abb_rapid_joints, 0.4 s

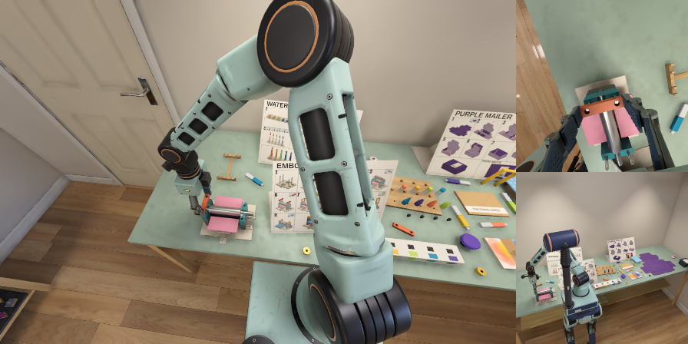R joints -21 40 41 111 -38 44 -4, 298 369 144, 0 0 -100, 100 -1 0, 75. Torso joints 426. Base. Head 6 53. Camera -6 143 754, 60 6 -80, 11 -99 0
MoveAbsJ [-21.5,40.0,41.3,111.2,-38.2,43.5,-4.2], vmax, fine, tool0;
g_MoveTo 75.3;
Set_torso [426.3];
Set_base [0.0,0.0,0.0];
Set_head [6.1,53.1];

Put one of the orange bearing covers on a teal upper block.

MoveAbsJ [-22.5,41.4,39.9,111.3,-39.5,42.1,-3.2], vmax, fine, tool0;
g_MoveTo 66.9;
Set_base [0.0,0.1,0.0];
